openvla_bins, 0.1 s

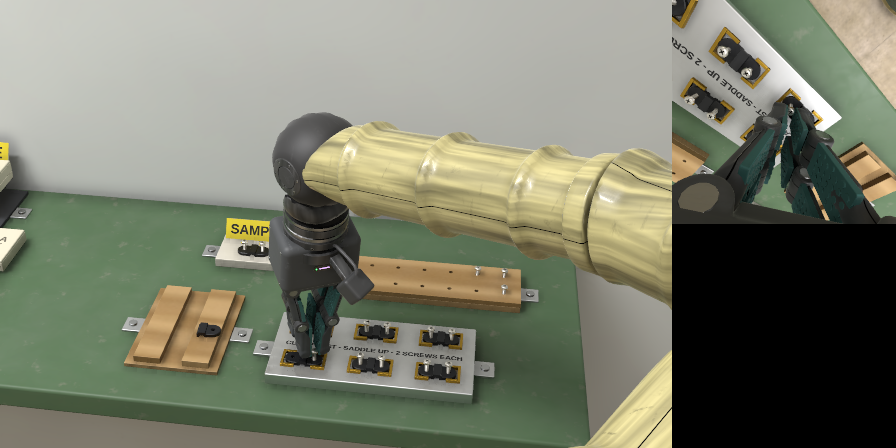R -29 112 1100, -6 74 66, -95 17 -27, 7. Camera 1533, 0 -84 -54

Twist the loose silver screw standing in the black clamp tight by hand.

126 129 127 128 100 111 27
